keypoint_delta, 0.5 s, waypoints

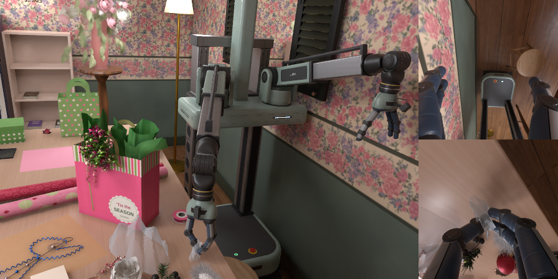R 10 636 787, -1 97 -22, 94 -7 -33, 0, tips 0 -5 147, 12 7 148, -12 8 147. L 587 347 1042, 0 100 0, -94 0 -35, 126, tips 0 75 145, 12 -74 147, -12 -74 147. Camera 1441, 2 36 93, 100 -6 0

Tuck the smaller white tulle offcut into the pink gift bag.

R503470512499501499499501499t500513494i500489496m500489496 L500500500
